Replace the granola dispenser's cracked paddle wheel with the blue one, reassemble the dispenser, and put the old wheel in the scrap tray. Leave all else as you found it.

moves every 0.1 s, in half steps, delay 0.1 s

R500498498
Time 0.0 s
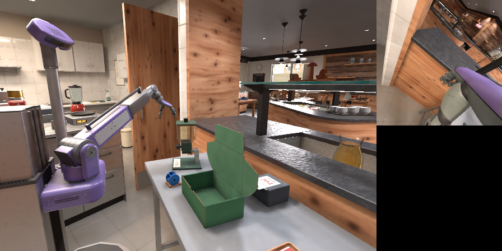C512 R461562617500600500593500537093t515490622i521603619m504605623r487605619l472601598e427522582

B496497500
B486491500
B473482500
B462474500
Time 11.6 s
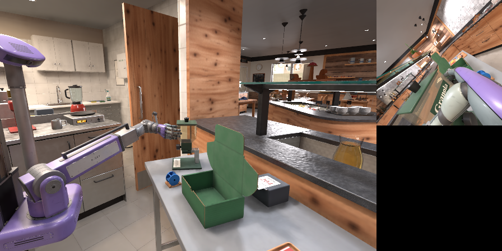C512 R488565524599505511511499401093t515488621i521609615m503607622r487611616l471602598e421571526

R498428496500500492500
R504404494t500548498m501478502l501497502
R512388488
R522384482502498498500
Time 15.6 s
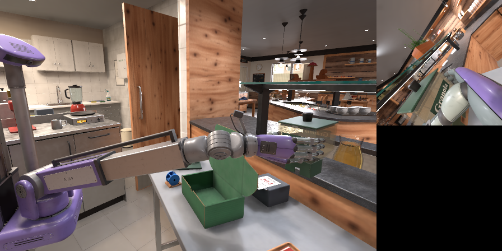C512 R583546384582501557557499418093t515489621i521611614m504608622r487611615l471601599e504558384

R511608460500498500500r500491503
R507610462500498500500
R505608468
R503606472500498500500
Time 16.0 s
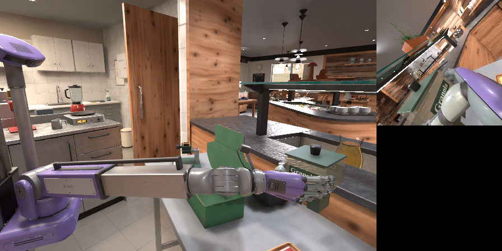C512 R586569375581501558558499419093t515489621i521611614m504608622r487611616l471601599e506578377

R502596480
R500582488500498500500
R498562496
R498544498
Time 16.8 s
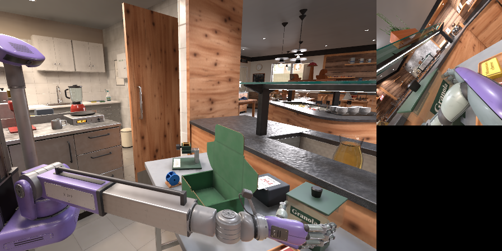C512 R587593371580502559559499420093t515489621i522611614m504608622r488611616l471601599e506596373

hold
Rt498521502i499488504m500486502r500496502l500499500
R498494500t499500500i499500500m500501500r500501500l500501500
Rt500499500i500501500
Ri501500500m500500499r500500499
Rt501501499i501500499m500500499r500500499l500501499
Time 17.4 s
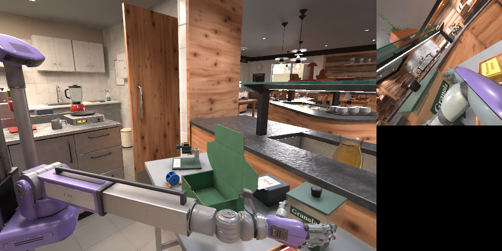C512 R587593371580502559559499420093t515485621i521613613m504610622r488613615l471602598e506596373

Rt500501499m500501499r500501499
R490498494t500497497i500505496m500505497r500505497l500504497
R480498486t505489494i500509494m500509493r500509494l500510493
R463496475t498487494i499512491m500511491r500511492l499512490
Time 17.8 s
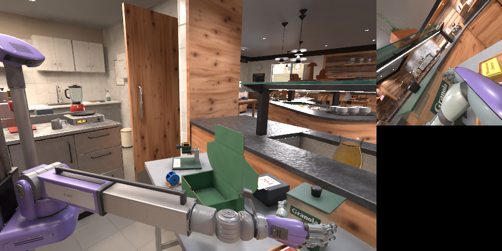C512 R586593371580501559559499420093t516484619i522615611m504614619r487616613l471605596e505596372

R455496469t497489493i499512491m500510492r500512491
R459496473t497494494i499507494m500505495l500505495
R472496481i500502498r500504497l499504495
R484496488i500499501r501500500
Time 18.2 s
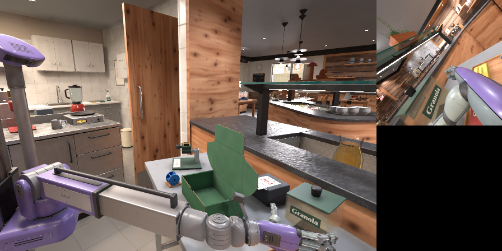C512 R578592365580501559559499420093t514470610i521628601m504624610r487629603l471616587e498596368

Ri500498502r500498501
R498498502i500498502r500497502
Ri500497502r500497502
Ri500497502r500498502
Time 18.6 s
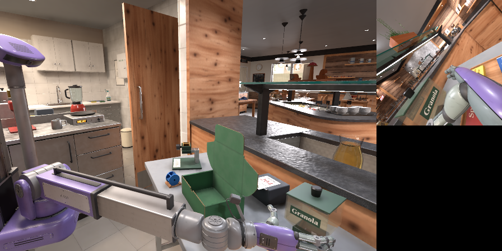C512 R577592364580501559559499420093t514471610i521626603m504624610r488627604l470619584e497596368

Ri500497502
hold
R498496502
R498496504
hold
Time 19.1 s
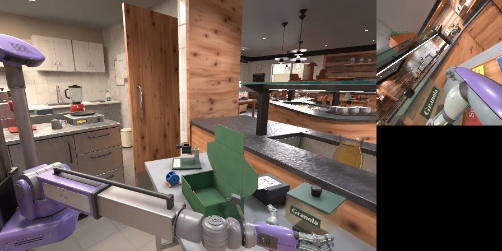C512 R577592365580501559559499420093t514471610i521623606m504624610r488625606l470619584e497596368

hold
R498498500
hold
Rt501500500i500499501
Rt501503505i501495505m500497503r499492504l500499501
Rt503509510i502493508m501491508r499465511l500486511
Rt502515511i503485511m502485511r501426497l504448518
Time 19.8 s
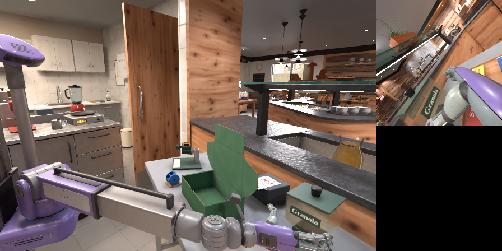C512 R577592365580501559559499420093t516474615i522619610m504621613r487613612l470615588e497596368

Rt501514507i502483509m502484510r504420472l510424498
Rt498510503i501489505l511433476
Rl508466474
Rt500502500r501496493
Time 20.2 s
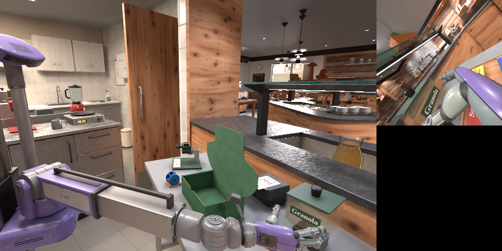C512 R577592365580501559559499420093t515489623i524604619m506605623r491534585l480535579e497596368

Rt500501499r500499494l502498496
R490494500t500504499i500497501m500496500r500498494l502498494
R476486502500502502500t499507499i500494502m500493500
R454472507498502506500t499509500i500491503m500490500
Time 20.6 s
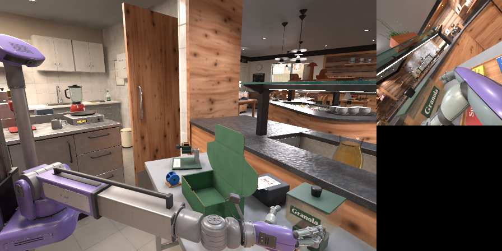C512 R574591365581502559559500419090t515495622i524600620m506600623r491532579l482532571e495595368

R430458511496502508500t500510500i500492502m500490500
R410448518496504512500t500511500i500492502m500489500
R402446526496506514500t500511500i500492501m500489500
R401446538494506514500t500510500i500491501m500489500
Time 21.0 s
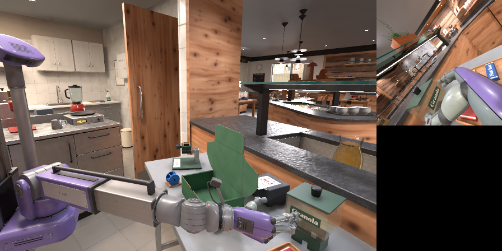C512 R559582368582509557557503418068t515507622i524590623m506588623r491532579l482532571e479583374

R405450552494506514500t500508500i500493500m500495500
R411456570494508514500i500493500m500496500
R424462582494508514500t500501500i500497500m500497499r500499499
R430466591494508514500t501513498i499489500m500488498r500499496l501500498
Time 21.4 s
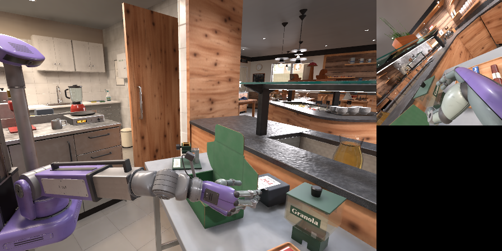C512 R541574381584520551551505414052t515514622i524582623m506581623r491532579l482532571e462572388

R438470597494508514500t500497500i500498500m500499500r500500499l501500500
R444472603494508514500t499498500
R450474609494508514500t499495501
R454478609496506512500
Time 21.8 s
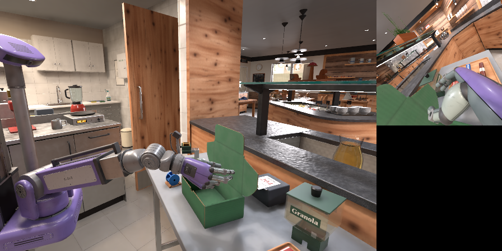C512 R529569400584530545545506411050t515515622i524579623m506579623r491532578l482532570e450564409

R456478611496506512500
R458480611496506512500
R460480613496508512500
R458482613496508512500
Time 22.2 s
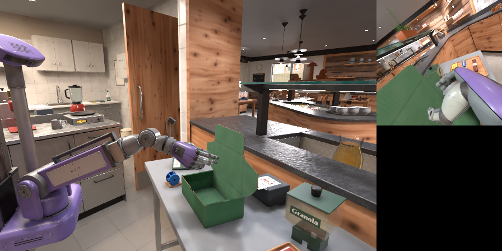C512 R520565422584538539539507408050t515515622i524580623m506580623r491532578l482532570e443558429

R458482611496506512500
R456482609496506512500
R452482609496506512500
R450486609496506514500
